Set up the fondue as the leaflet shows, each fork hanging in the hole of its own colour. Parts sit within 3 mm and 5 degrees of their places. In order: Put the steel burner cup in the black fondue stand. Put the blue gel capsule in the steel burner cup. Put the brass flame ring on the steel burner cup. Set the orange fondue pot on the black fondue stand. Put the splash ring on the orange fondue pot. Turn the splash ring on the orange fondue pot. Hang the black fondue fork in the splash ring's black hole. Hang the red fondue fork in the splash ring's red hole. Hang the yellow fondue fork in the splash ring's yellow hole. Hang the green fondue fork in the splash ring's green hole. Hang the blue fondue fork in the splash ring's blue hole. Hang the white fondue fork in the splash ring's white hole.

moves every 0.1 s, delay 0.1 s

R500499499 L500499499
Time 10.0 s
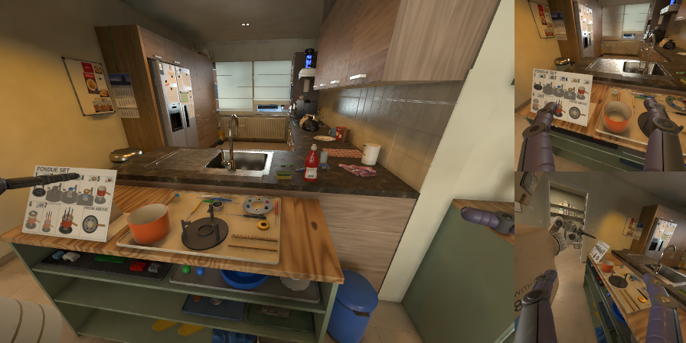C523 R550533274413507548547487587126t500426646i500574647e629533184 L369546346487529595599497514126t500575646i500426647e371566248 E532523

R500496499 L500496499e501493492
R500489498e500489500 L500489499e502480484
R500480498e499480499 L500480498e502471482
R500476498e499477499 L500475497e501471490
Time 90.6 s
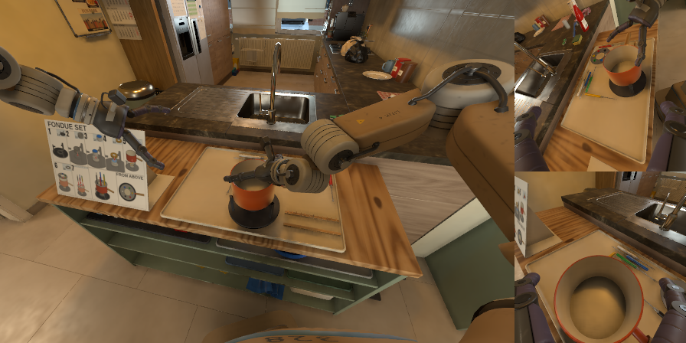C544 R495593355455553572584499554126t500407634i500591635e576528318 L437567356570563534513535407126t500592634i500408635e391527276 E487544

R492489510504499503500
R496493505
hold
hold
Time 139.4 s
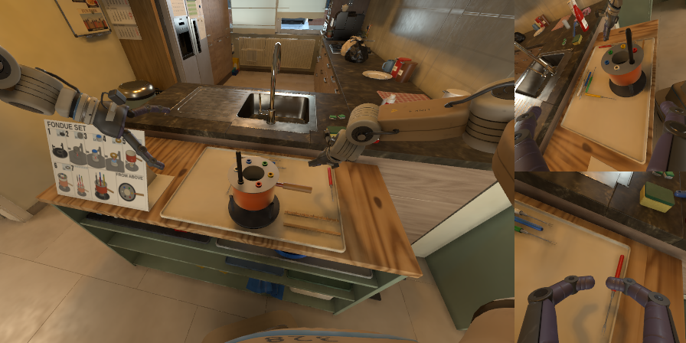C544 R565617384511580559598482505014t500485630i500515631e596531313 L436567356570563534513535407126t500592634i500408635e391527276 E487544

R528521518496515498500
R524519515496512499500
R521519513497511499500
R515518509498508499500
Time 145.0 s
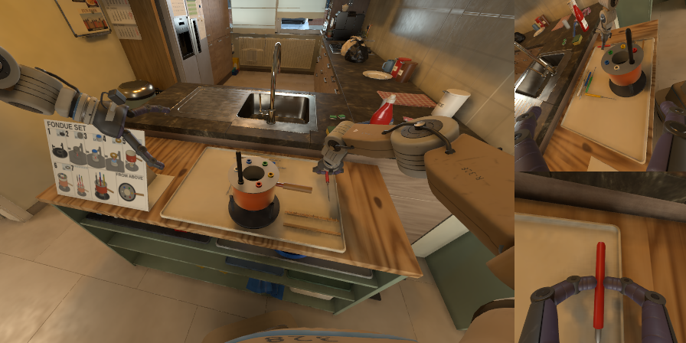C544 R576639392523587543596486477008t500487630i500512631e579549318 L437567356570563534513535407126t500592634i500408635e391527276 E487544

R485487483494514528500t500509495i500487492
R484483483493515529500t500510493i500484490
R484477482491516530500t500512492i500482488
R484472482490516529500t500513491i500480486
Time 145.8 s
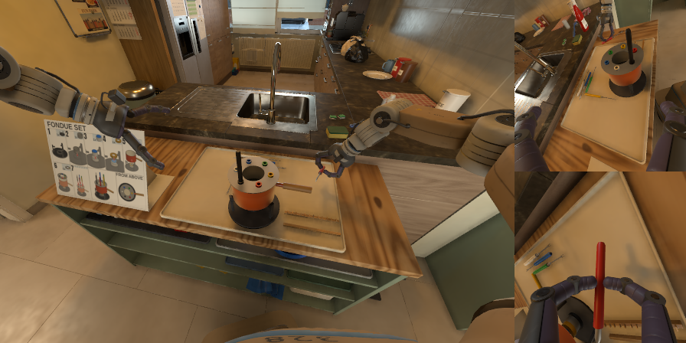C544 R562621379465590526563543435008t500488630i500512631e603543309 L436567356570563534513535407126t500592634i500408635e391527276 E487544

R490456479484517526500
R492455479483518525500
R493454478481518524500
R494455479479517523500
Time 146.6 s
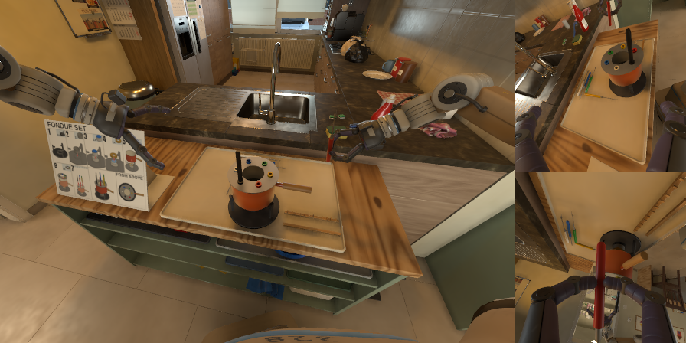C544 R555585364423562516494518402007t500488630i500512631e619542297 L436567356570563534513535407126t500592634i500408635e391527276 E487544

R490473484472514515500
R487478486471513514500
R481484488470513513500
R476489490469512511500
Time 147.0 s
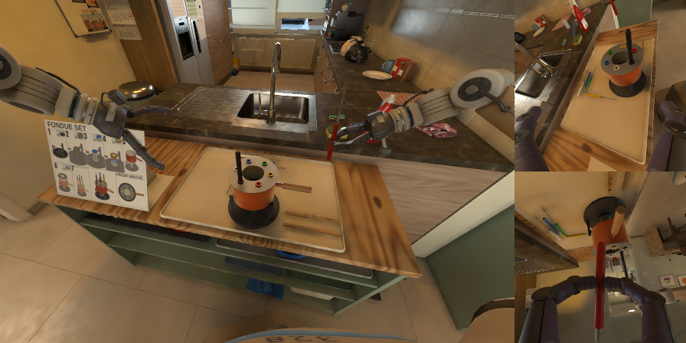C544 R551574358414549511474476407007t500488630i500512631e622544294 L436567356570563534513535407126t500592634i500408635e391527276 E487544

R469494491469511511500
R463498490469510511500
R456502488470509511500
R449504487469508512500
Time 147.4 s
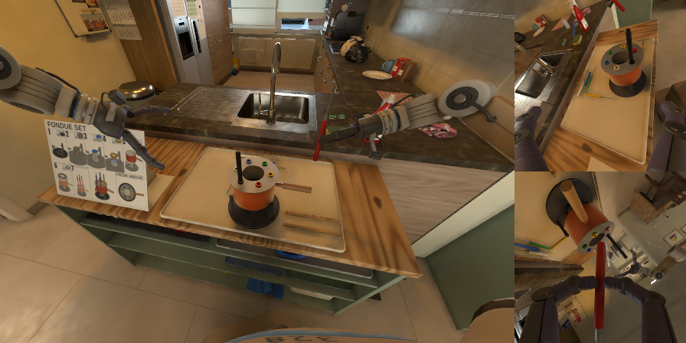C544 R539571354408539506467434432007t500488630i500512631e620550295 L436567356570563534513535407126t500592634i500408635e391527276 E487544

R445503484469506514500
R443502481469505515500
R445499478470505516500e479538502
R449495477471504518500e479539497
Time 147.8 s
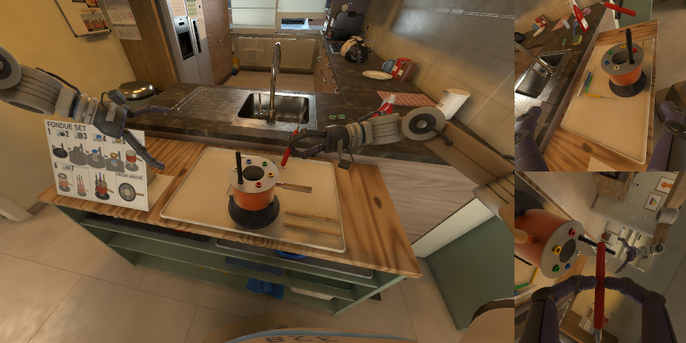C544 R516573348403523501478407471007t500488630i500512631e613563298 L436567356570563534513535407126t500592634i500408635e391527276 E487544

R455491477472503519500
R460489477471503520500
R468485480472503520500
R473483483472504520500
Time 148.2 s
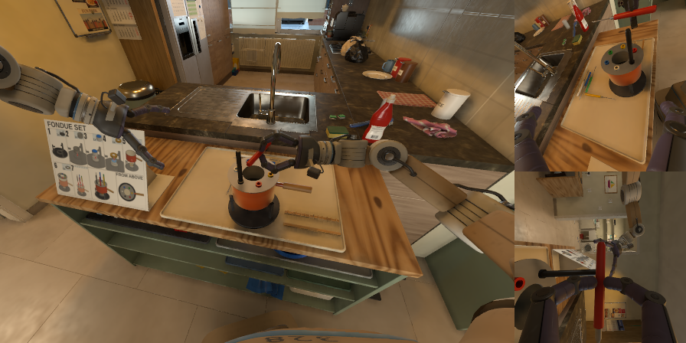C544 R497569339400497501503401513007t500488630i500512631e604580295 L436567356570563534513535407126t500592634i500408635e391527276 E487544

R481482487472504520500t500515489i500478485
R488481491473503521500i500477484
R495481495473504521500i500478485
R500483498474504521500t500513491i500480487
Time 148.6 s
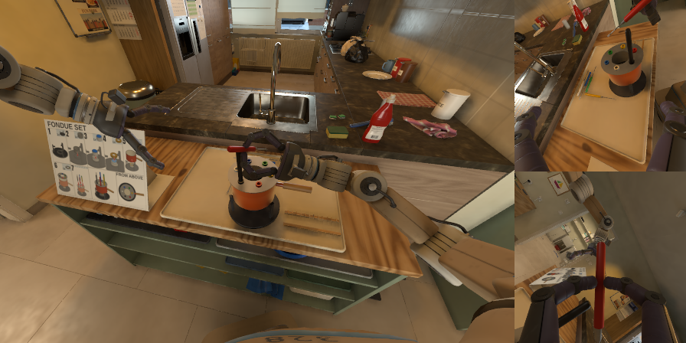C544 R489561335405470513532420550007t500488630i500512631e595595286 L436567356570563534513535407126t500592634i500408635e391527276 E487544

R505485501473504521500t500511492i500483490
R510488505473505521500t500513491i500481488
R516491508473505521500t500509494i500486492
R518494509475505520500t500510494
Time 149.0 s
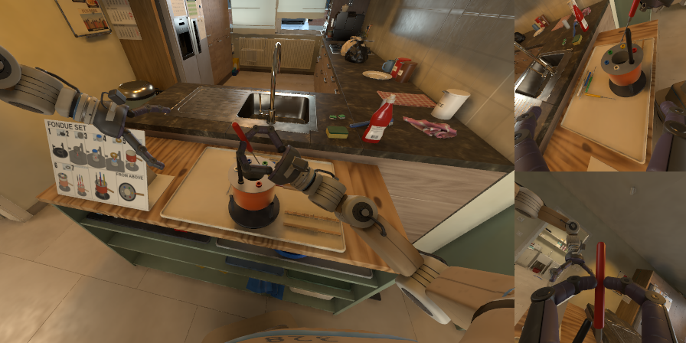C544 R491555336419453534555457572007t500488630i500512631e585606273 L436567356570563534513535407126t500592634i500408635e391527276 E487544

R517498509479505517500t500508495i500488494
R514502507484504513500
R509505504491503508500
R504505501495501504500
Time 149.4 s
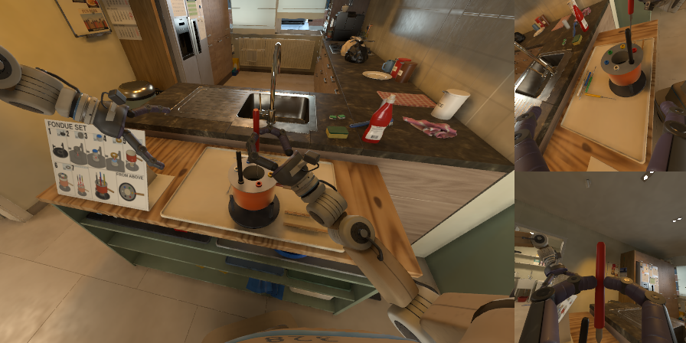C544 R498554341434449554565496576007t500488630i500512631e578611261 L436567356570563534513535407126t500592634i500408635e392527276 E487544

R502503500i500488493
R501500499500500501500
hold
hold
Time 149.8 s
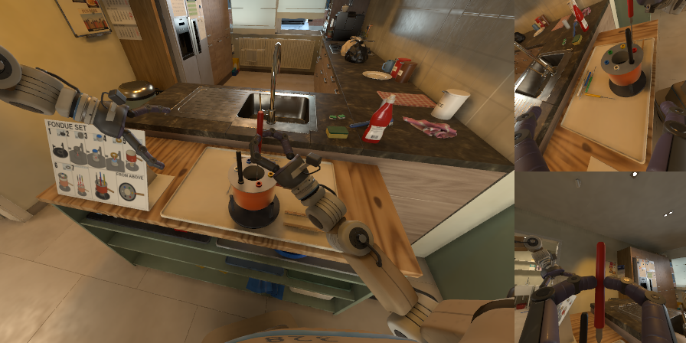C544 R499556342436449557566502575007t500488630i500512631e577611259 L436567356570563534513535407126t500592634i500408635e391527276 E487544

hold
R500500499499500498500
R500501499498500497500
R501502499497501497500
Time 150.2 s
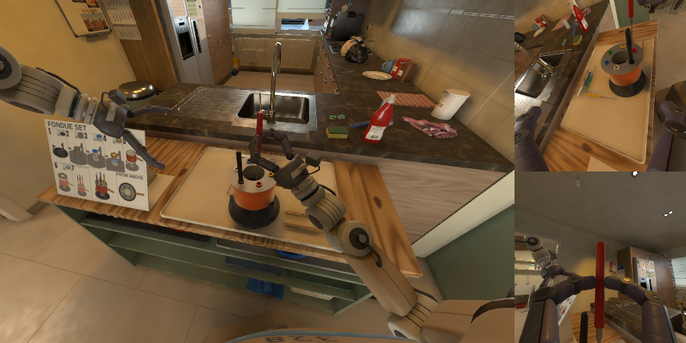C544 R499557342436450558566501575007t500488630i500512631e577611259 L437567356570563534513535407126t500592634i500408635e392527276 E487544

R501502499497501497500
hold
hold
hold
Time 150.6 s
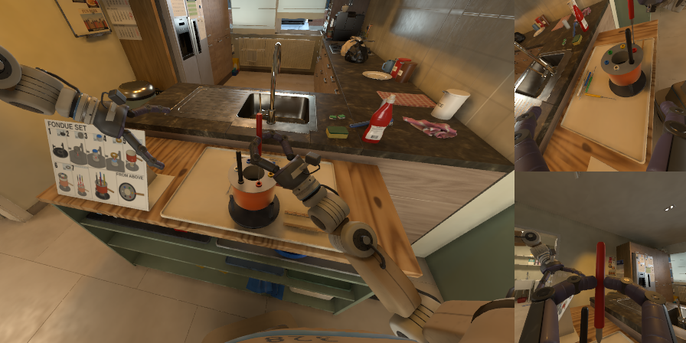C544 R499558342435454560567501574007t500488630i500512631e578611259 L437567356570563534513535407126t500592634i500408635e391527276 E487544

hold
hold
hold
R501499499
R501499500
hold
R501499499
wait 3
R501500499
R501501499
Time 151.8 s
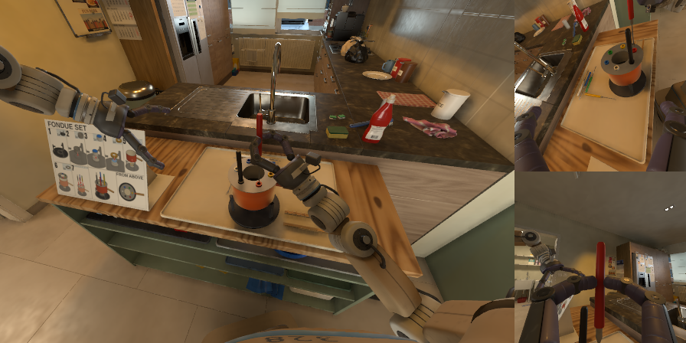C544 R499558342435454560567501574007t500488630i500512631e578611259 L437567356570563534513535407126t500592634i500408635e391527276 E487544

R500503499
R500504499
R501504499
R501503499
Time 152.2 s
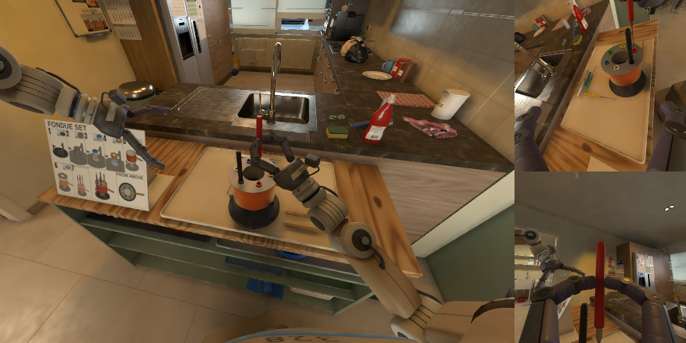C544 R499560342435454560567501574007t500488630i500512631e578611258 L436567356570563534513535407126t500592634i500408635e391527276 E487544

R501503499
R500502499
R500501499
hold
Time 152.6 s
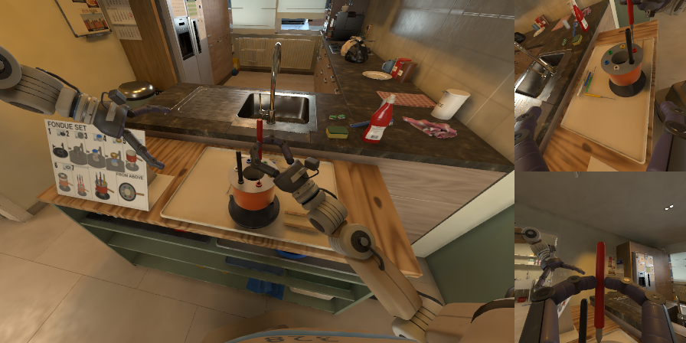C544 R499561342435454560567501574007t500488630i500512631e578611257 L436567356570563534513535407126t500592634i500408635e391527276 E487544

hold
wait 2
R501503498
R501508498
R501517498
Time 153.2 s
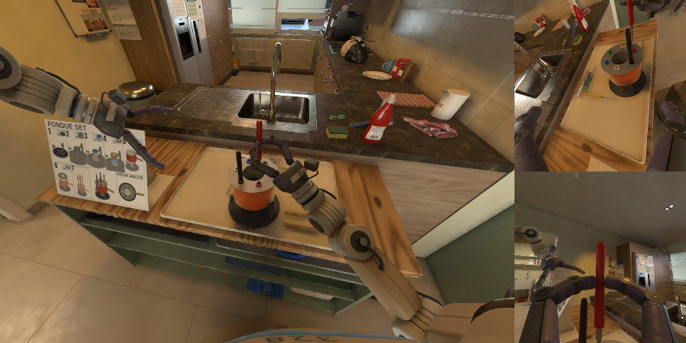C544 R499562342435454560567501574007t500488630i500512631e578611257 L437567356570563534513535407126t500592634i500408635e391527276 E487544

R500525499500499500500
R500529499
R501529498
R501525498
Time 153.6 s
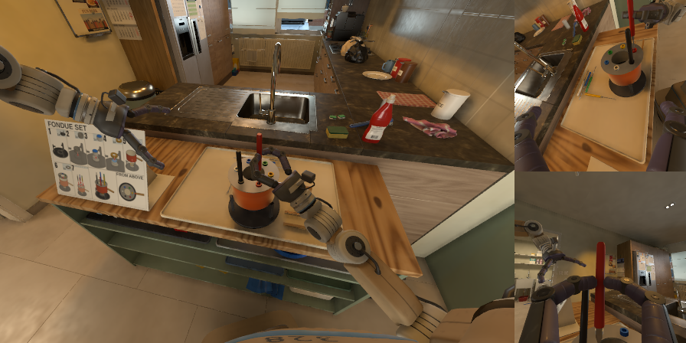C544 R499572342434454559566501575007t500488630i500512631e579612255 L436567356570563534513535407126t500592634i500408635e391527276 E487544

R500520499
R500516499
R501513499
R501508499
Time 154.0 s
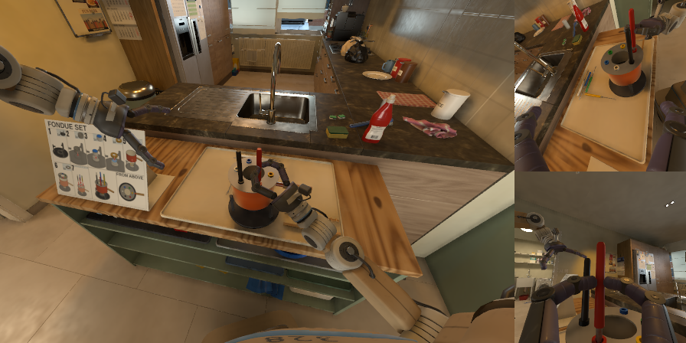C544 R499582342434454559566501575007t500488630i500512631e579612253 L436567356570563534513535407126t500592634i500408635e391527276 E487544

R500504499
hold
hold
hold
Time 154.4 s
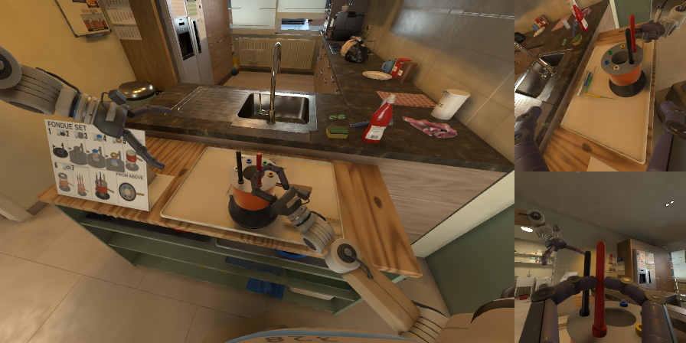C544 R499585342434454559566501575007t500488630i500512631e579612252 L436567356570563534513535407126t500592634i500408635e391527276 E487544

hold
R501499499
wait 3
R501498499501500501500t500504497i500494497
Rt500499500i500499500
Rt500498500i500502500
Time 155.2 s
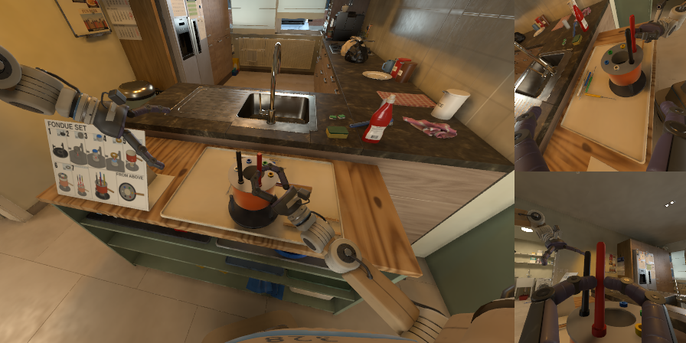C544 R499585342434453559566501575008t500488630i500512631e579612253 L436567356570563534513535407126t500592634i500408635e391527276 E487544

R500499499t500496500i500505500
Rt500493500i500508500
hold
Ri500504499
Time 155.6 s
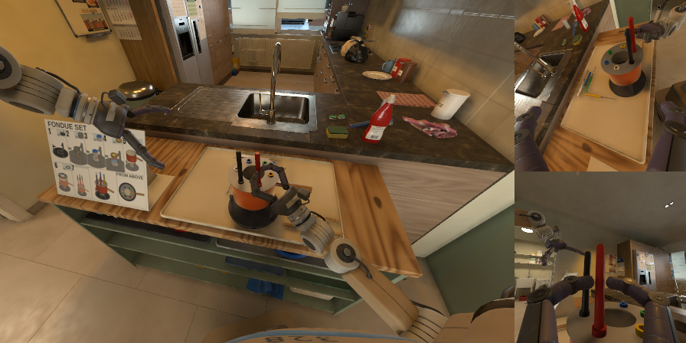C544 R499585342434453559566501575018t500482630i500517631e579612253 L436567356570563534513535407126t500592634i500408635e391527276 E487544

hold
hold
hold
hold
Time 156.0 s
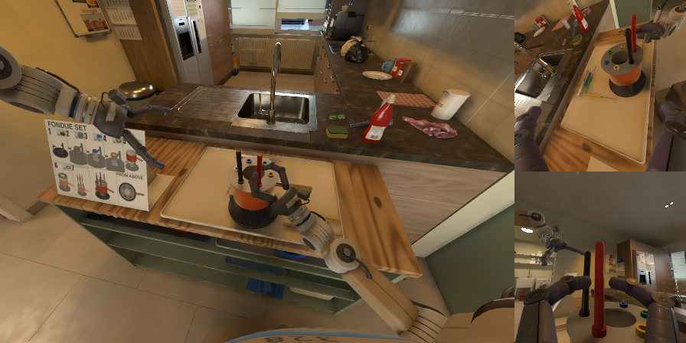C544 R499585342434453559566501575023t500480630i500519630e579612253 L436567356570563534513535407126t500592634i500408635e391527276 E487544

hold
hold
hold
hold
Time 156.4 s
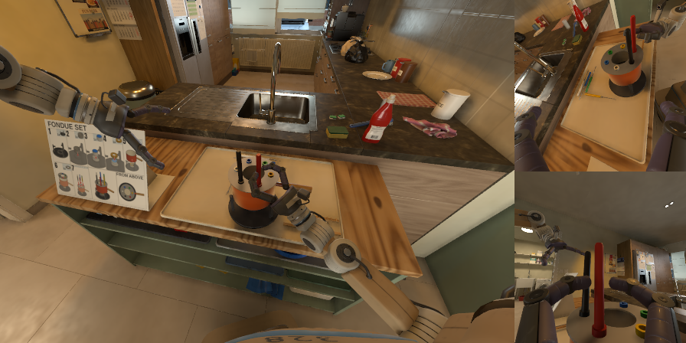C544 R499585342434453559566501575023t500480630i500519630e579612253 L436567356570563534513535407126t500592634i500408635e391527276 E487544

hold
hold
hold
hold
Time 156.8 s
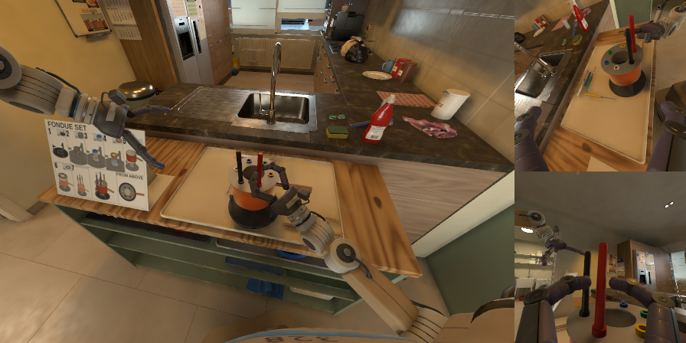C544 R499585342434453559566501575023t500480630i500519630e579612253 L436567356570563534513535407126t500592634i500408635e391527276 E487544

hold
hold
R501497498 L499495500500497499500
R502495498 L496491503500493497500
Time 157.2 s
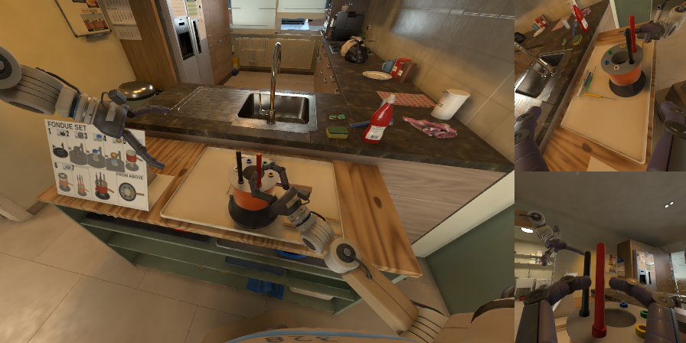C544 R499585342434453559566501575023t500480630i500519630e579612253 L436567356570563534513535407126t500592634i500408635e391527276 E487544

R504491496 L491484508501488493500
R506488494 L487478512502483490500
R509487493499499499500 L484474514502480488500
R512488492498498498500 L484473514502480488500
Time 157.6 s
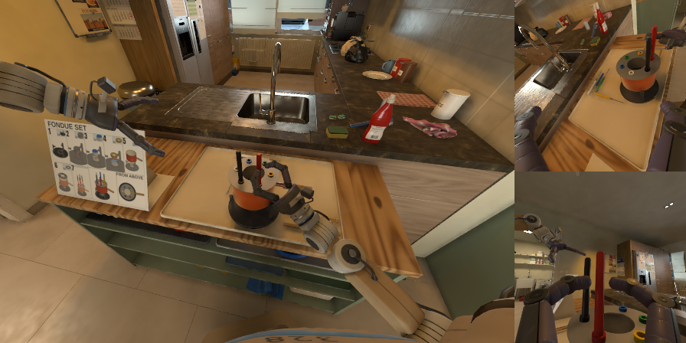C544 R501581340434453559566502575023t500480630i500519630e580612251 L432560361568555548535534413126t500592634i500408635e386530273 E487544

R516496494496494496500e527493503 L488478511502485491500
R521508497494491494500e536488508 L493485507502491494500
R523519500492489492500 L498493503502495497500
R522524502491488491500 L500497500
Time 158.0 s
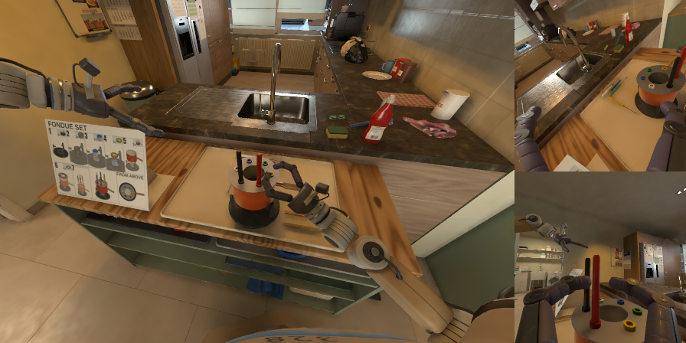C544 R508582339426462555559503581023t500480630i500519630e591609252 L427553366564546562554530422126t500592634i500408635e381534270 E487544

R517521501493489492500 L500499499500500500500
R511513501495493495500
R505506500 L501499498
R501501499499499499500
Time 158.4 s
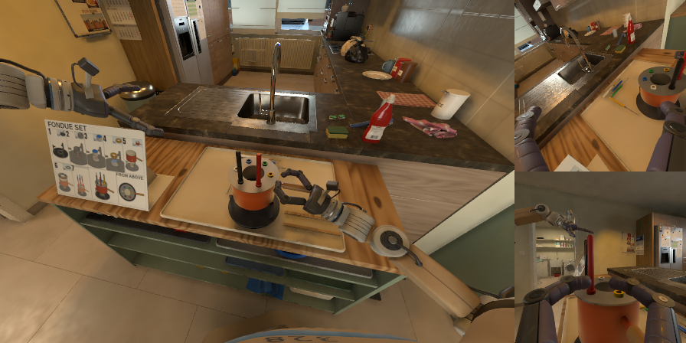C544 R513591339416475548548506587023t500480630i500519630e602603256 L427552367563546562555530422126t500592634i500408635e381535269 E487544

hold
hold
hold
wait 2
L499498499
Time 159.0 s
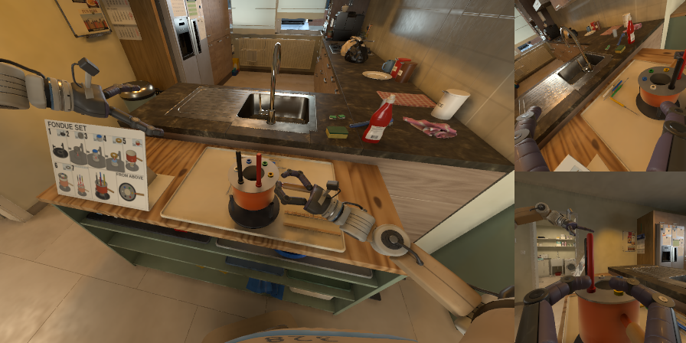C544 R514591339416475548548506588023t500480630i500519630e603602256 L427552367563546562555530422126t500592634i500408635e381535269 E487544

hold
hold
hold
B500501499
B499502495
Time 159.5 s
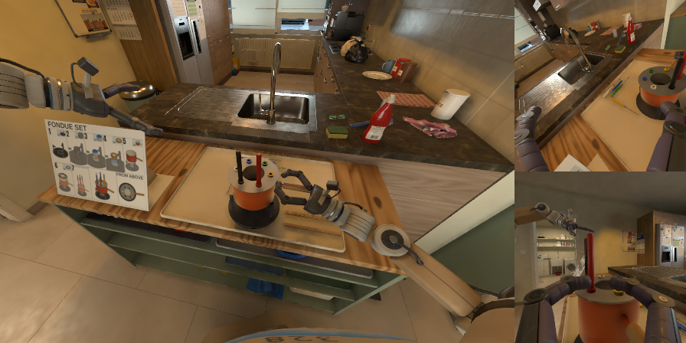C544 R514591339416475548548506588023t500480630i500519630e603602256 L427552367564546562555530422126t500592634i500408635e381535270 E487544

B498505488
B497508481
B496510475
B496513469
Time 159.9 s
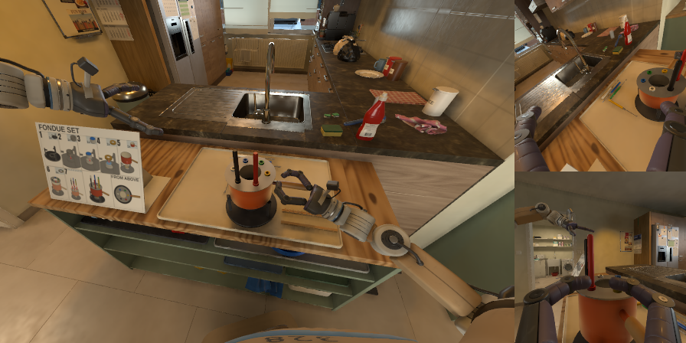C544 R513591339416475548548506588023t500480630i500519630e603602258 L426552367563546562555530422126t500592634i500408635e381535269 E487544

B495516463
B494518457
B493520451
B493523445
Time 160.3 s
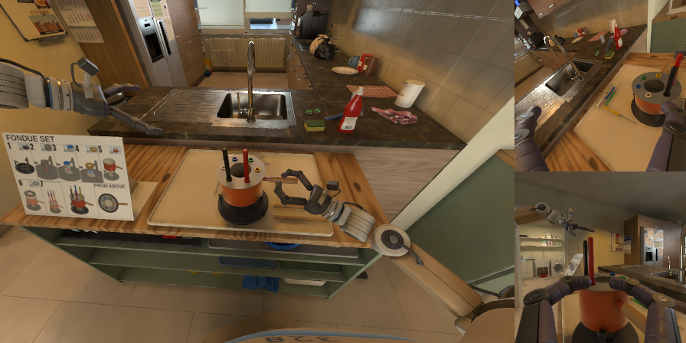C544 R514591339416475548548506588023t500480630i500519630e603602259 L426552367564546562555530422126t500592634i500408635e381535268 E487544

B492525441
B492527435
B491528432
B491530427
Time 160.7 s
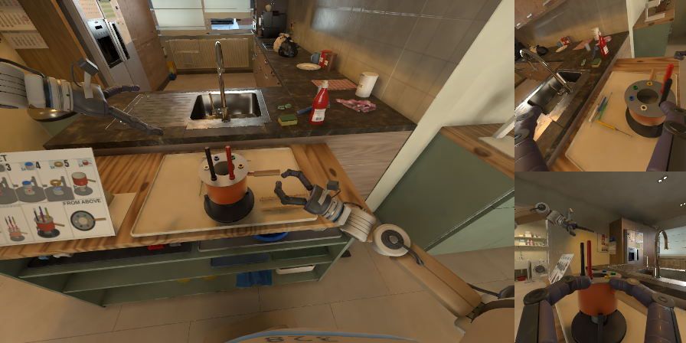C544 R514591339416475548548506588023t500480630i500519630e603602260 L426552367564546562555530422126t500592634i500408635e381535267 E487544

B490532423
B490534420
B490535418
B490536415
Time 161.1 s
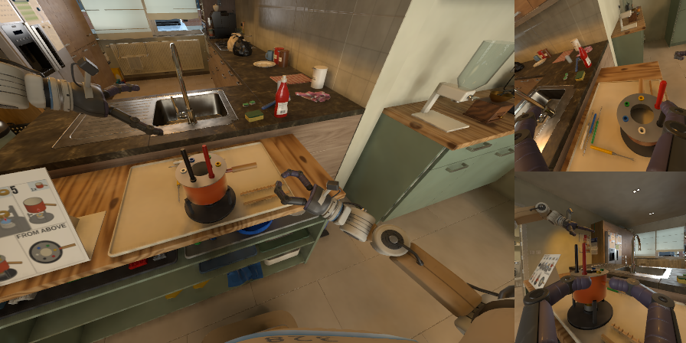C544 R513591339416475548548506588023t500480630i500519630e603602261 L426552367563546562555530422126t500592634i500408635e381535267 E487544

B490536414
B490536413
B489537411
B489537411
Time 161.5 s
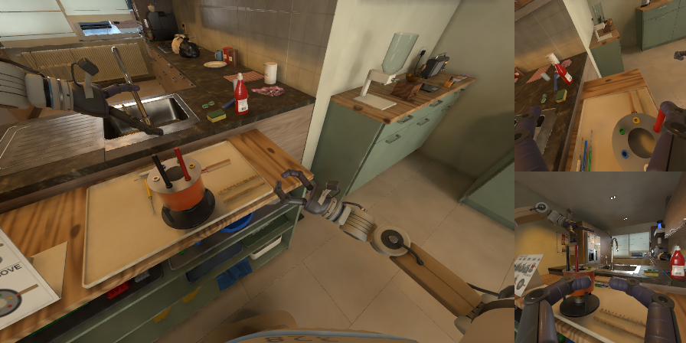C544 R514591339416476548548506588023t500480630i500519630e603602261 L426552367564546562555530422126t500592634i500408635e381535267 E487544

B489538411
B490537413
B490537413
B490535416
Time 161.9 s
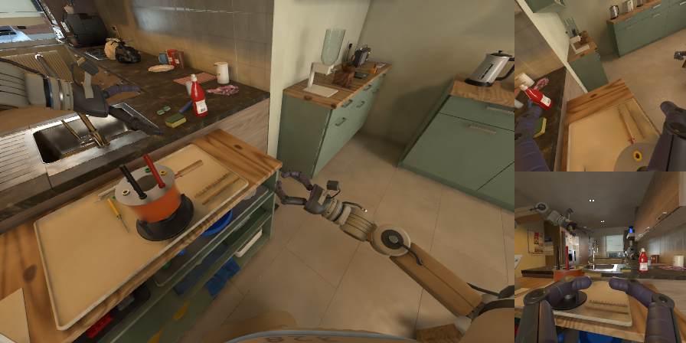C544 R514591339416475548548506588023t500480630i500519630e604602261 L426552367564546562555530422126t500592634i500408635e381535267 E487544

B489535417
B490534419
B491532423
B491531427
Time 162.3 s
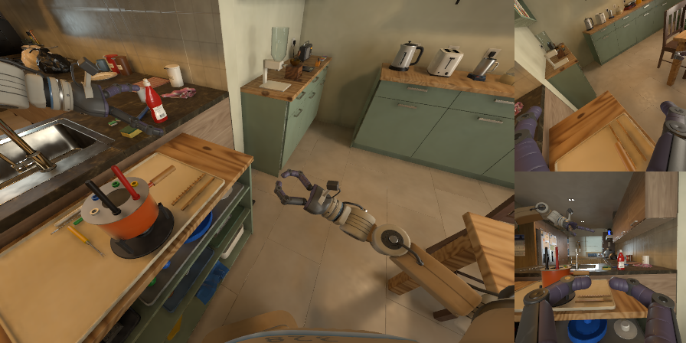C544 R514591339416475548548506588023t500480630i500519630e603602261 L426552367564546562555530422126t500592634i500408635e381535268 E487544

B491529431
R501499499 B491528433
B492525439
B493523445
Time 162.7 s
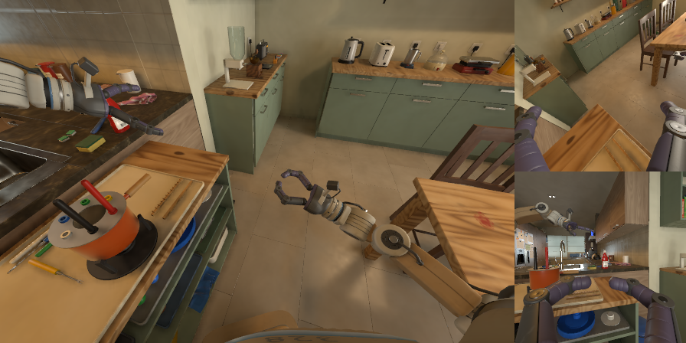C544 R514591339416476548548506588023t500480630i500519630e604602260 L427552367564546562555530422126t500592634i500408635e381535268 E487544

B493521450
B494519456
B495516461
B496513467
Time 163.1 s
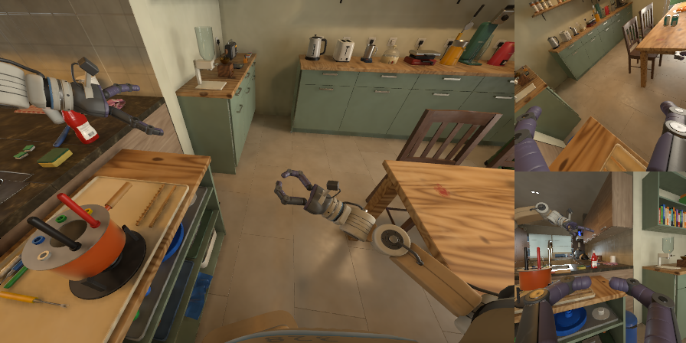C544 R514591339416475548548506588023t500480630i500519630e603602258 L427552367564546562555530422126t500592634i500408635e381535269 E487544

B496511473
B497508480
B498506486
B499503492
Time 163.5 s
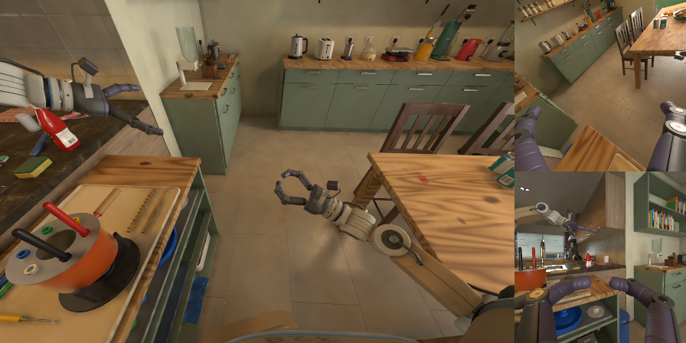C544 R514591339416475548548506588023t500480630i500519630e603602257 L427552367564545562555530422126t500592634i500408635e381535269 E487544

hold
hold
hold
hold
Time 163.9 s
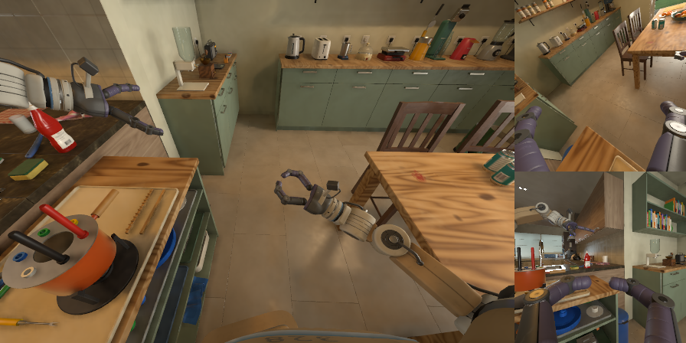C544 R514591339416475548548506588023t500480630i500519630e603602256 L426552367564546562555530422126t500592634i500408635e381535270 E487544

hold
E507500
E528499
E559499
E594498
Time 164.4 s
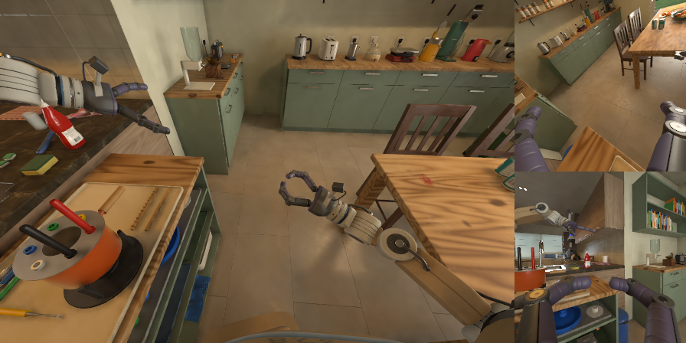C543 R520591338419475553553506585023t500480630i500519630e604602250 L434552371567546559550530419126t500592634i500408635e383535276 E490544

E622497
E642497
E648497
E640497
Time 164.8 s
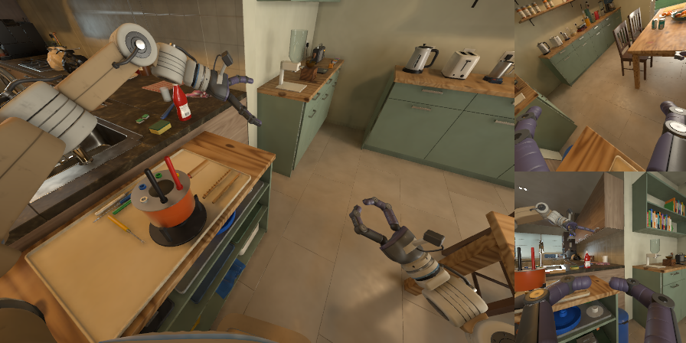C543 R569591314454475585587506549023t500480630i500519630e601603196 L510553384587546519505530405126t500592634i500408635e420535326 E519543

E620497
E590498
E554499
hold
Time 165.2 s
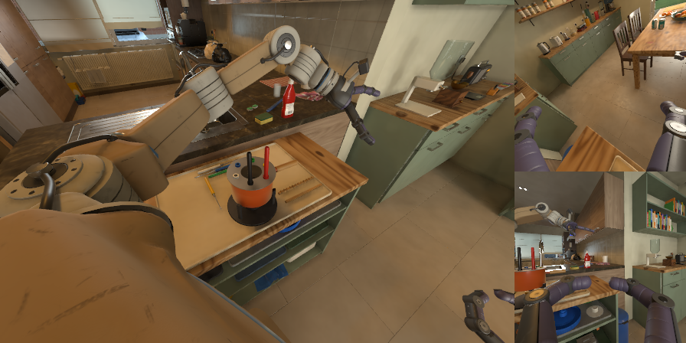C542 R600591270500475597600506502023t500480630i500519630e573603152 L581553360586546476459530414126t500592634i500408635e474535351 E547542

hold
hold
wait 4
Lt500497502i500503502
Lt500491507i500509507
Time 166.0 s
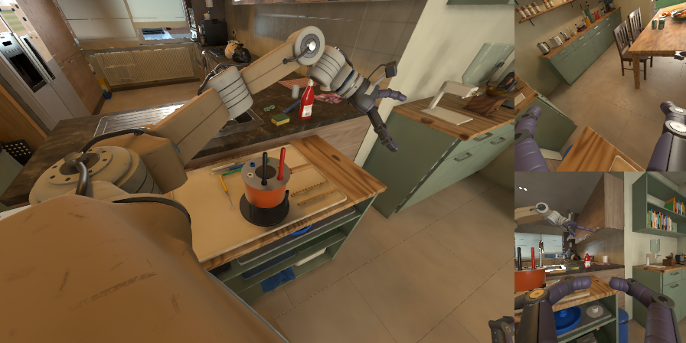C542 R602591264505475597600506496023t500480630i500519630e568603148 L588553355584546471455530416126t500592634i500408635e481535352 E550542

Lt500486510i500514510
Lt500485510i500515510
hold
hold
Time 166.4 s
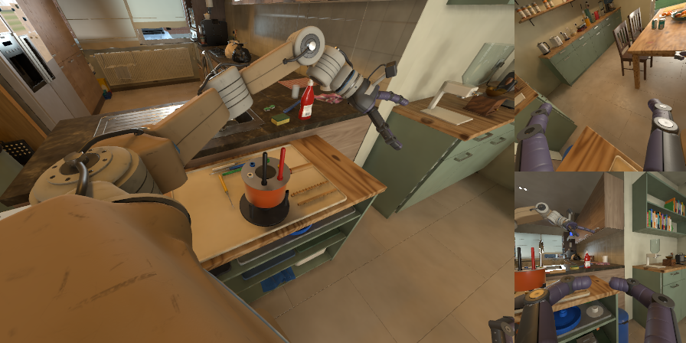C542 R602591264505475597600506496023t500480630i500519630e568603148 L588553355584546471455530416126t500578644i500421644e481535352 E550542

hold
hold
L496498502504501500500t500493500i500508500
L493498506509503500500t500488500i500513500
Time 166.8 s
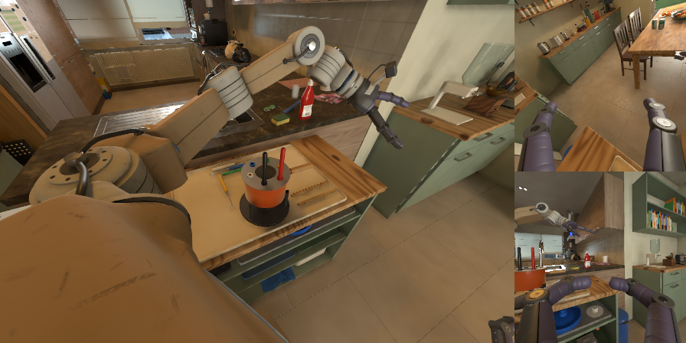C542 R602591264505475597600506496023t500480630i500519630e568603148 L588553355584546471455531416126t500574646i500426647e481535352 E550542

L488499512517506500500
L483500517523509500500t500491499i500511499
L479500521528512500500t500494500i500511500
L476502523530513501500t500495500i500512500
